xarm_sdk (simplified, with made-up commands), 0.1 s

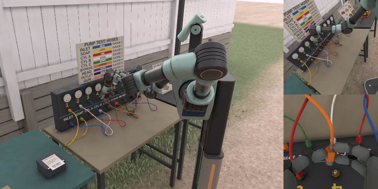R 585 -465 166, 18 -17 -97, 69 72 0, 11, tips 0 -15 130, 12 12 131, -12 13 131. L 353 99 553, 4 -94 -34, -91 11 -40, 126, tips 0 102 126, 12 -103 129, -12 -103 129. Base. Camera 299 1175 981, 1 -91 -42, -100 -2 3
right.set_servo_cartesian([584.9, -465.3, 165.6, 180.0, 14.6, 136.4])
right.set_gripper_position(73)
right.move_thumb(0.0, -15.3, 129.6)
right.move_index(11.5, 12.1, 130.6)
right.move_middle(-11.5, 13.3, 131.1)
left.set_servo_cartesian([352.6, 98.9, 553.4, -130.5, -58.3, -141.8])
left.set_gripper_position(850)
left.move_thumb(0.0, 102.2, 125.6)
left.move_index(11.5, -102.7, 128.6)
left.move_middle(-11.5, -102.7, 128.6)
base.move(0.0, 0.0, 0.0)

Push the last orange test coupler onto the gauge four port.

right.set_servo_cartesian([603.1, -477.6, 159.5, 180.0, 14.4, 142.4])
right.set_gripper_position(0)
right.move_thumb(0.0, -1.8, 121.1)
right.move_index(11.5, 0.6, 124.6)
right.move_middle(-11.5, 0.8, 124.1)
left.set_servo_cartesian([353.2, 98.9, 553.2, -130.6, -58.4, -141.7])
left.move_thumb(0.0, 101.9, 125.3)
left.move_index(11.5, -102.6, 128.4)
left.move_middle(-11.5, -102.6, 128.4)
